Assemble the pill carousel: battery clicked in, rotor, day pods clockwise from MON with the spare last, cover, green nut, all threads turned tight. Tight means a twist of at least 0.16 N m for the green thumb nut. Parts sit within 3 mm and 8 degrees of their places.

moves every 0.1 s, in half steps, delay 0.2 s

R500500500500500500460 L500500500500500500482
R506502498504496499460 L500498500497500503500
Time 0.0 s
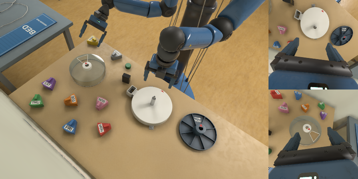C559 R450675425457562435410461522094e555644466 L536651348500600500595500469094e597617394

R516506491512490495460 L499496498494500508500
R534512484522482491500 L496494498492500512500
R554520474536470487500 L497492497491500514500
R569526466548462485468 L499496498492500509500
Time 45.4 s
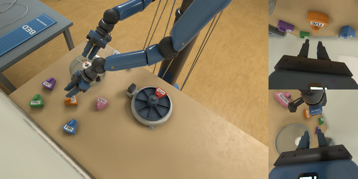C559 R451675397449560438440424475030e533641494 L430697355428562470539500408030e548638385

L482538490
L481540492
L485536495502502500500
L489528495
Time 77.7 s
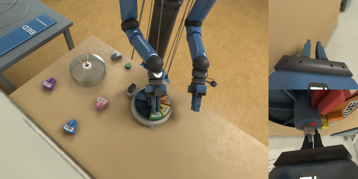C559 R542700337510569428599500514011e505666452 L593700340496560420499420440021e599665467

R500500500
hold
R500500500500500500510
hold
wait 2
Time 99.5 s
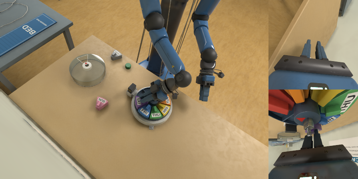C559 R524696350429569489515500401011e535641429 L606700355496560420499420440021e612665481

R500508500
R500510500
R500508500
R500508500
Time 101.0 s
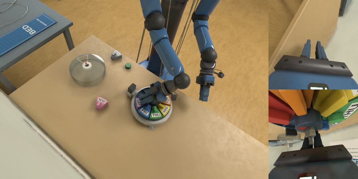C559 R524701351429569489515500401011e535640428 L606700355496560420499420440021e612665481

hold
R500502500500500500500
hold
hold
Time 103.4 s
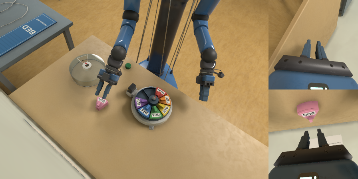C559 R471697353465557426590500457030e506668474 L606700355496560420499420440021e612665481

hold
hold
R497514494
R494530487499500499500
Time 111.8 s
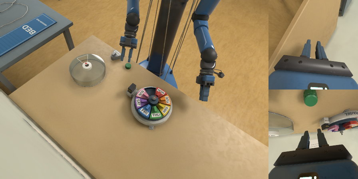C559 R500696413483562423598500478030e509656536 L606700355496560420499420440021e612665481

R446506592501554499500
R452504581501548501500
R465504559501534501500
R479504536501522501500
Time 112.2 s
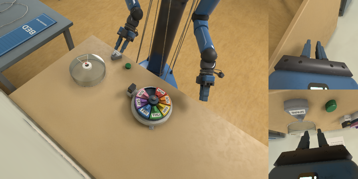C559 R488697434456563437582499442030e493648546 L606700355496560420499420440021e612665481

hold
hold
R500500500
hold
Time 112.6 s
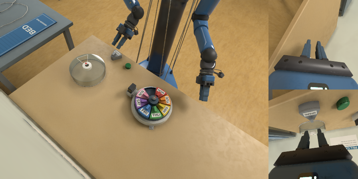C559 R485697440447563443573500432030e484646546 L606700355496560420499420440021e612665481

R499508499
R495522494
R489532488
R488538487
R489538488
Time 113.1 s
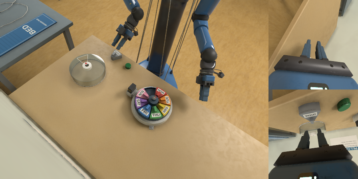C559 R484700440447563443573500432030e487646546 L606700355496560420499420440021e612665481

R491532490
R492524491
R496516496
R499508499
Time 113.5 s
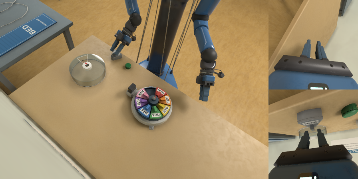C559 R481708437447563444573500432030e498649545 L606700355496560420499420440021e612665481

hold
hold
R500500500500500500470
hold
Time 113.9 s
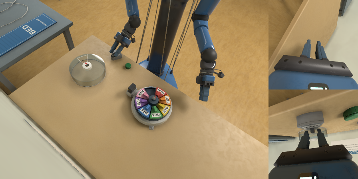C559 R481710436447563443573500432030e500650545 L606700355496560420499420440021e612665481

hold
hold
hold
hold
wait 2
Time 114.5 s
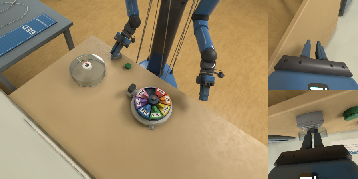C559 R481710436447563443573500432012e500650545 L606700355496560420499420440021e612665481

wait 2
R500492500
R503484497
R509474489500496500500
R518466475500490500500
R536462451500482500500
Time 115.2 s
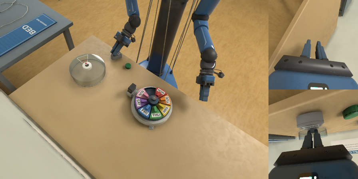C559 R481708436447563443573500432011e499650545 L606700355496560420499420440021e612665481

R556464427500476500500
R569468410500470500500
R575470401500466500500
R578470399500464500500
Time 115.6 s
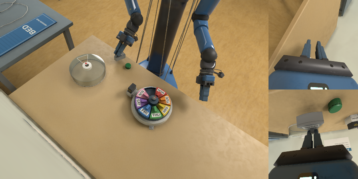C559 R489701426454563437581500441011e496653539 L606700355496560420499420440021e612665481

R579472400500462500500
R579472400499462499500
R579472400499464499500
R579472403500464500500
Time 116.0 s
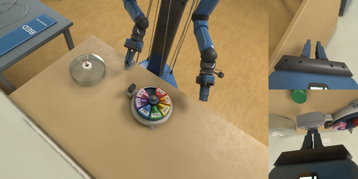C559 R506694403473563427594501465011e499663522 L606700355496560420499420440021e612665481

R579472403501464499500
R578474404501464499500
R573480408500466500500
R558500428500472500500
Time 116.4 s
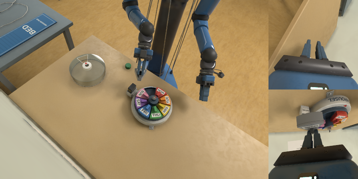C559 R524688381494563423600500492011e505668501 L606700355496560420499420440021e612665481

R542518448499480499500
R524534473499490499500
R509544492500496500500
R500540500
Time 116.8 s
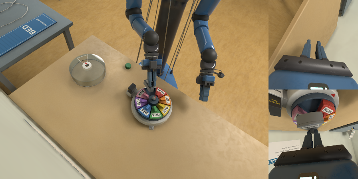C559 R538687364511563423599500514011e510669484 L606700355496561420499420439021e612665481

R499526501
R499512501
hold
hold
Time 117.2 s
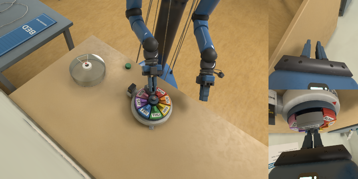C559 R539695363512563423599500516011e510669484 L606700355496560420499420440021e612665481

hold
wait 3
R499498499
hold
hold
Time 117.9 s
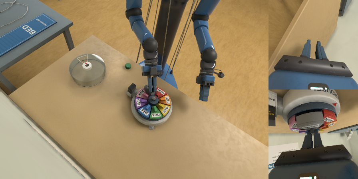C559 R539696363512563423599500516011e510669484 L606700355496560420499420440021e612665481

hold
R500502503
hold
R501504501
R500508500
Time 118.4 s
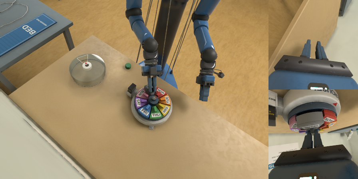C559 R538696363512563423599500516011e510669484 L606700355496560420499420440021e612665481

R500510500
R500510500
R500510500
R500508500
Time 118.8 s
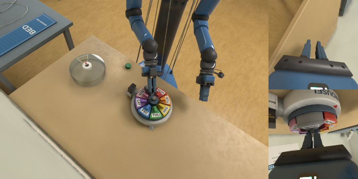C559 R538698363512563423599501516011e510669485 L606700355496560420499420440021e612665481

R500508500
R500508500
R500506500
hold
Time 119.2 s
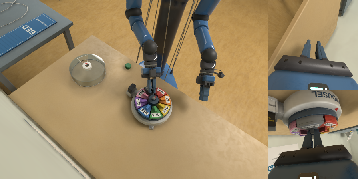C559 R538700363512563423599501516011e510669485 L606700355496560420499420440021e612665481

hold
hold
R501500501500500497510
hold
hold
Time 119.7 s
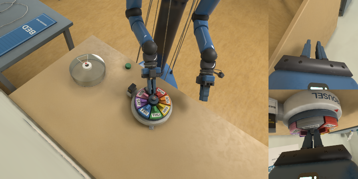C559 R539700363512563423599500516011e510669485 L606700355496560420499420440021e612665481

hold
hold
hold
R500496500
R500490500
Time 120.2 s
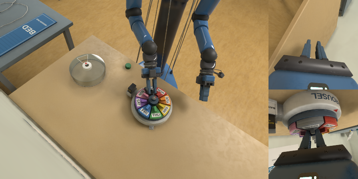C559 R539700363513563423599499516021e510669485 L606700355496560420499420440021e612665481

R496482501
R490474504499502501500
R477472513
R455474525500502500500
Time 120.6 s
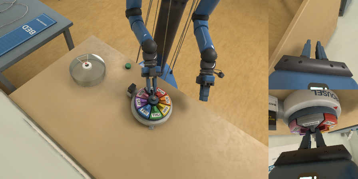C559 R538698363512563423599499515021e510669485 L606700355496560420499420440021e612665481

R429482535501504499540
R409490545500506500540
R397496551500506500540
R394498553500506500540
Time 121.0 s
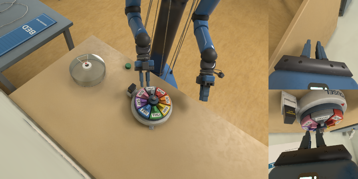C559 R526693369511563423599499513021e508669491 L606700355496560420499420440021e612665481

R394498553500508500537
R394498553501508501500
R393498552501508501500
R391498553500508500500
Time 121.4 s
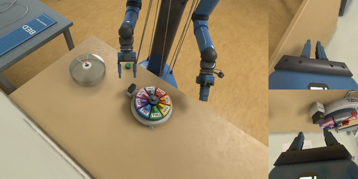C559 R502692382507563423600499508075e511668504 L606700355496560420499420440021e612665481

R392498550499506501500
R390498546500506500500
R389500545500508500500
R386500544501508501500
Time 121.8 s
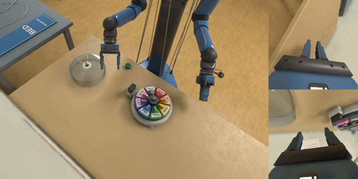C559 R478691393503563422600499504076e518667506 L606700355496560420499420440021e612665481

R393498546501506501500
R407498550501506501500
R430500545500506500500
R455500533
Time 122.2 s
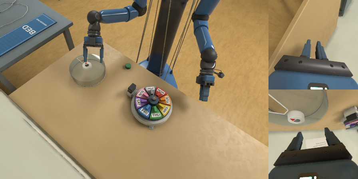C559 R455691404500562422600499499076e519668497 L606700355496560420499420440021e612665481

R477500519503502500500
R490500507
hold
hold
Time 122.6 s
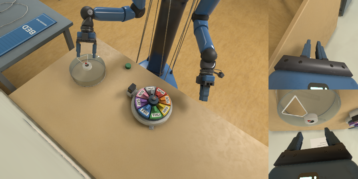C559 R446691410498563422600499497076e516669494 L606700355496560420499420440021e612665481

hold
R500514494
R501528486
R501536480499500501500
R500540479
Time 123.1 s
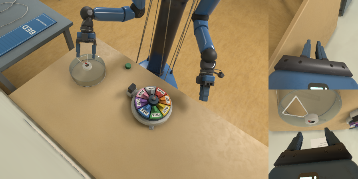C559 R446692410498563422600499497076e516669494 L606700355496560420499420440021e612665481

R499536484
R499526487
R500516492
R499508496
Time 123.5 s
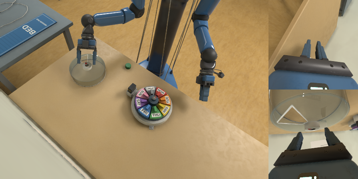C559 R446701405498563422600500497076e515669493 L606700355496560420499420440021e612665481

R499504499
hold
hold
R500498500500500500460
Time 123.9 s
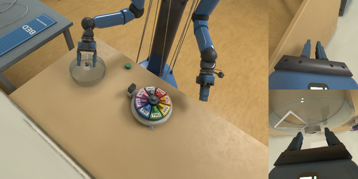C559 R446703404498563422600500497076e514669493 L606700355496560420499420440021e612665481

R500500500500500500460
R500500500500500500460
hold
R500500500500500500460
R500500500500500500460
R500500500500500500490
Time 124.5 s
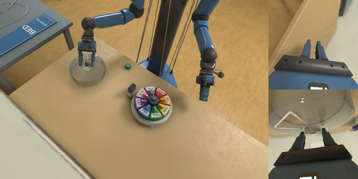C559 R446703404498563422600500497052e514669493 L606700355496560420499420440021e612665481

R500500500500500500490
R500500500500500500490
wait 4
R500494500
R501486499
R509474495500504500500
R520464490500508500500
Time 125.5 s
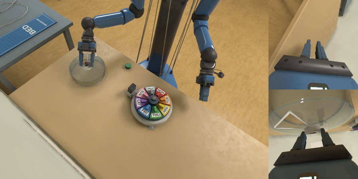C559 R446703404498563422600500497051e514669493 L606700355496560420499420440021e612665481

R539458478499514501500
R560456464499520501500
R574456457500526500500
R583458451500528500500
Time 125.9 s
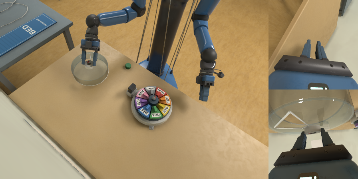C559 R452695400490563423599500488051e517669496 L606700355497560420499420440021e612665481

R587462450499528499500
R587462450499530499500
R586460449499530499500
R587460447497530500500
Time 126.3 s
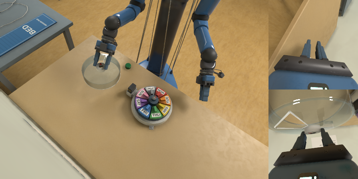C559 R471686389473563427594501466051e516668504 L606700355496560420499420440021e612665481

R590462447499532499500
R593462448499532499500
R593462448500532500500
R594464449500532500500
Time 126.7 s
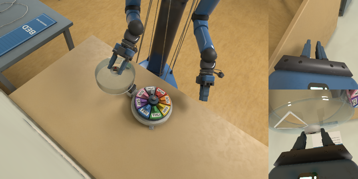C559 R490678378456563435583500444051e509669493 L606700355497560420499420440021e612665481

R596468448500532500500
R596476448500532500500
R596484448499532499500
R596494450499532499500
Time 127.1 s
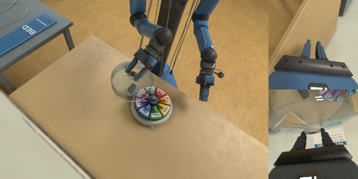C559 R512670366441562449566501425051e517666467 L606700355497560420499420440021e612665481

R587502456500530500500
R574512462500524500500
R551530473500516497500
R529546484500508497500
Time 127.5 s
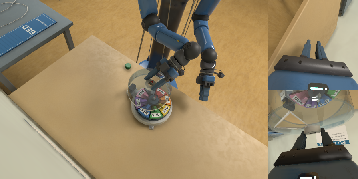C559 R532670355430562465545500411051e533654446 L606700355497560420499420439021e612665481

R513554494
R503554500500500500500
R499540501
R499524501
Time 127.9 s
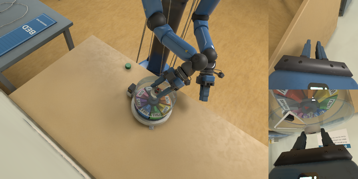C559 R538680352428562469540500408051e539647439 L606700355496560420499420440021e612665481

R501512501
hold
hold
hold
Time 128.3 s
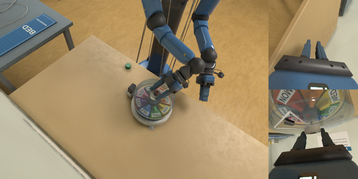C559 R538685352428562469540500408051e539648439 L606700355496560420499420440021e612665481

hold
R500500500500502500500
R500504500
R500506500
R500508500
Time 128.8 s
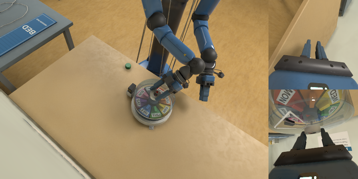C559 R538685352428562470539500408051e539647439 L606700355496560420499420440021e612665481

R500508500
R500508500
R501508501
R501508501
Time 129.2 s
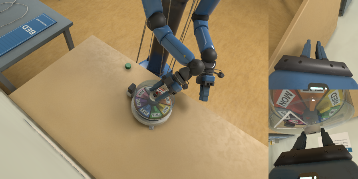C559 R538688352428562470539500408051e539647439 L606700355496560420499420440021e612665481

R500508500
R500508500
R500508500
R501508501
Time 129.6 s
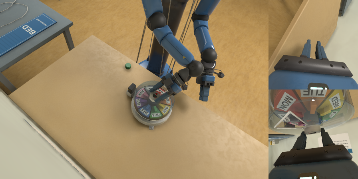C559 R538690352428562470539500408051e539647438 L606700355496560420499420440021e612665481

R501508501
R500508500
R500508500
R500508500
